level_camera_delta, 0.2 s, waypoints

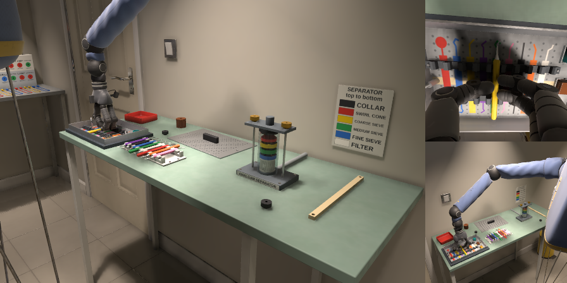R -468 400 1357, 3 100 -3, 72 -4 -70, 4, tips 0 -15 158, 15 12 160, -15 12 160. Base. Camera 1267, 0 32 95, 100 0 0

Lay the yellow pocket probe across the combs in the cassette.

R500501499518500518496t500503498i500497498m500497499 B500500500
